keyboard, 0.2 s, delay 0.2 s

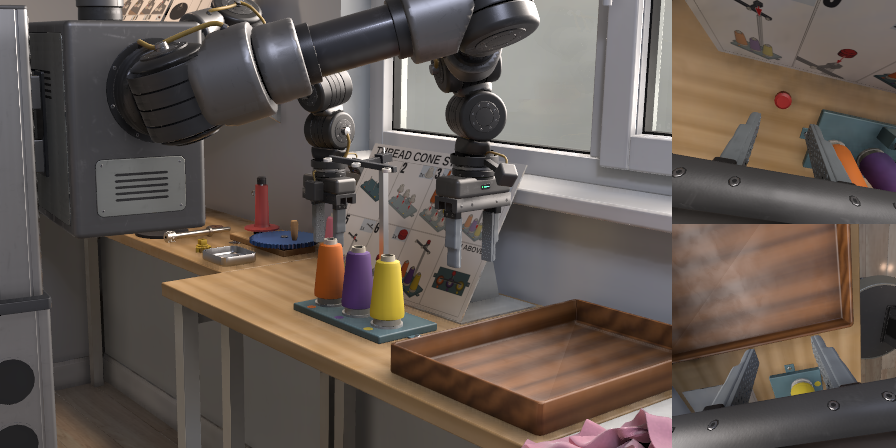R 202 316 1372, 0 100 0, -80 0 -60, 60. L -13 377 1783, -1 100 -1, 60 0 -80, 52. Base. Camera 482, 0 19 98, 100 -1 0

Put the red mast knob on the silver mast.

L> f6 w1
